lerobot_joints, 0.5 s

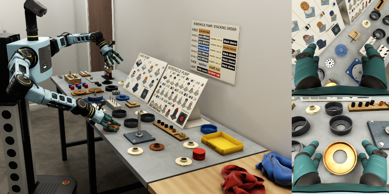R joints 52 71 -86 108 -158 13 -39, 538 -235 30, 71 41 -57, 51 -86 0, 103, tips 19 -60 131, 19 60 131, -19 59 131, -19 -59 131. L joints 101 94 -91 127 -94 60 -75, 482 322 251, 60 -23 -77, -35 -94 0, 112, tips 19 66 131, 19 -66 131, -19 -66 131, -19 66 131. Torso joints 702. Base. Camera 806 -1880 708, -5 95 -30, 100 5 0
{"right_j1.pos": 52.2, "right_j2.pos": 71.0, "right_j3.pos": -86.1, "right_j4.pos": 107.8, "right_j5.pos": -158.3, "right_j6.pos": 13.3, "right_j7.pos": -38.9, "right_grip.pos": 92, "right_thumb_x.pos": 18.6, "right_thumb_y.pos": -59.6, "right_thumb_z.pos": 130.9, "right_index_x.pos": 18.6, "right_index_y.pos": 59.5, "right_index_z.pos": 131.0, "right_middle_x.pos": -18.6, "right_middle_y.pos": 59.5, "right_middle_z.pos": 131.1, "right_ring_x.pos": -18.6, "right_ring_y.pos": -59.5, "right_ring_z.pos": 131.1, "left_j1.pos": 101.4, "left_j2.pos": 94.0, "left_j3.pos": -91.2, "left_j4.pos": 126.6, "left_j5.pos": -93.9, "left_j6.pos": 59.6, "left_j7.pos": -75.5, "left_grip.pos": 100, "left_thumb_x.pos": 18.6, "left_thumb_y.pos": 66.1, "left_thumb_z.pos": 131.0, "left_index_x.pos": 18.6, "left_index_y.pos": -66.1, "left_index_z.pos": 131.1, "left_middle_x.pos": -18.6, "left_middle_y.pos": -66.1, "left_middle_z.pos": 131.0, "left_ring_x.pos": -18.6, "left_ring_y.pos": 66.1, "left_ring_z.pos": 131.0, "t1.pos": 702.2, "forward.pos": 0.0, "left.pos": 0.0, "turn_left.pos": 0.0}

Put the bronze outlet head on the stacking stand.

{"right_j1.pos": 51.7, "right_j2.pos": 70.9, "right_j3.pos": -85.8, "right_j4.pos": 107.7, "right_j5.pos": -158.7, "right_j6.pos": 13.4, "right_j7.pos": -38.7, "right_grip.pos": 68, "right_thumb_x.pos": 18.6, "right_thumb_y.pos": -45.4, "right_thumb_z.pos": 131.1, "right_index_x.pos": 18.6, "right_index_y.pos": 45.8, "right_index_z.pos": 131.2, "right_middle_x.pos": -18.6, "right_middle_y.pos": 45.7, "right_middle_z.pos": 131.2, "right_ring_x.pos": -18.6, "right_ring_y.pos": -45.7, "right_ring_z.pos": 131.2, "left_j1.pos": 101.4, "left_j2.pos": 94.0, "left_j3.pos": -91.2, "left_j4.pos": 126.6, "left_j5.pos": -93.9, "left_j6.pos": 59.5, "left_j7.pos": -75.5, "left_grip.pos": 100, "left_thumb_x.pos": 18.6, "left_thumb_y.pos": 66.1, "left_thumb_z.pos": 131.0, "left_index_x.pos": 18.6, "left_index_y.pos": -66.1, "left_index_z.pos": 131.1, "left_middle_x.pos": -18.6, "left_middle_y.pos": -66.1, "left_middle_z.pos": 131.1, "left_ring_x.pos": -18.6, "left_ring_y.pos": 66.1, "left_ring_z.pos": 131.0, "t1.pos": 702.2, "forward.pos": 0.0, "left.pos": 0.0, "turn_left.pos": 0.0}
